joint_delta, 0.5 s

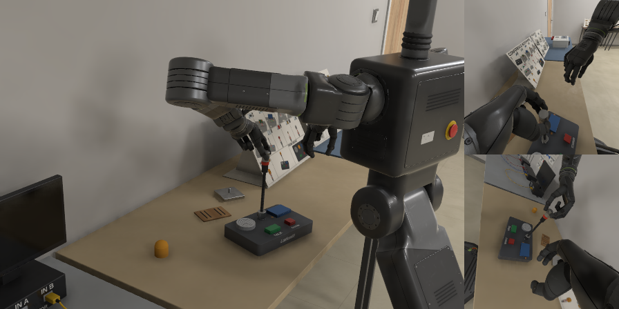R joints 85 56 -104 132 -114 43 -164, 320 -99 223, 0 0 -100, 39 92 0, 40, tips 15 19 124, 24 74 125, 6 74 126, -10 40 66, -21 39 59. L joints 103 57 -126 118 121 -22 1, 352 105 250, -36 -41 -84, -75 66 0, 19, tips 15 -29 124, 24 -62 125, 6 -64 125, -10 -40 66, -22 -39 60. Torso joints 372. Base. Camera -694 1148 799, 70 -62 -35, -65 -76 5

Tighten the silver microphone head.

R500500500500500500500501t500499500i500500500m500500500r500500499l501500499 L412476620417603345309481t502475491i498514496m500513495r500500497l501500497 B500500500
